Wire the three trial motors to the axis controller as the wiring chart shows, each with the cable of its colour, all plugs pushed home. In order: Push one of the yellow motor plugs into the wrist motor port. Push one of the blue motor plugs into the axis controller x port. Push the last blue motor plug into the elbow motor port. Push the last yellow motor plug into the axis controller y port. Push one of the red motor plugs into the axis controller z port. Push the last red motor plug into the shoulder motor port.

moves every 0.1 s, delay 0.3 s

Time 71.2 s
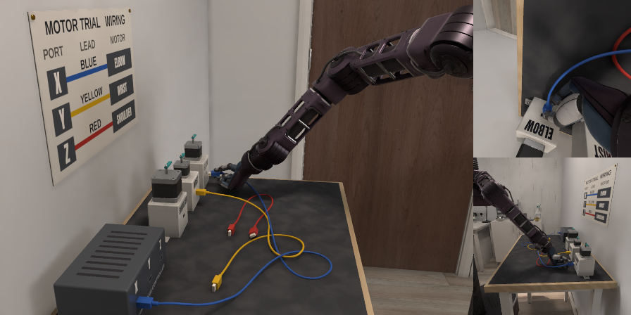C519 R488609536417504555500600492000t512530604i513548605m506537553r492535549l483532545e566532506

hold
hold
R500499499
hold
hold
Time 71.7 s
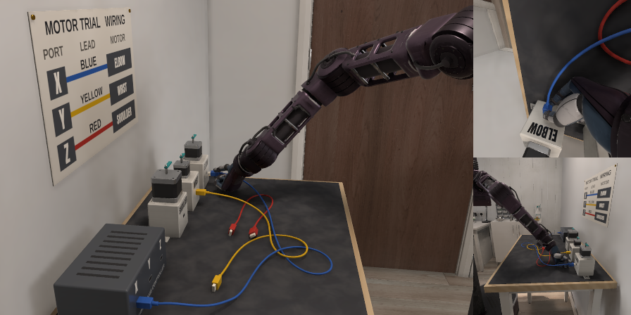C519 R488609536428506569502600494000t512530604i513548605m506537553r492535549l483532545e561533503

hold
hold
hold
hold
hold
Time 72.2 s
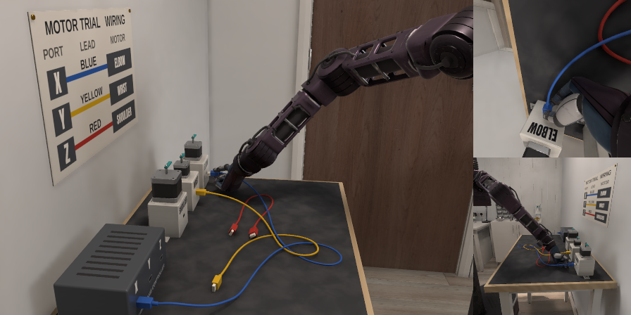C519 R488609536428506569502600493000t512530604i513548605m506537553r492535549l483532545e561533503

hold
hold
R500500499500502501500
R500500499499504503500
R499500499
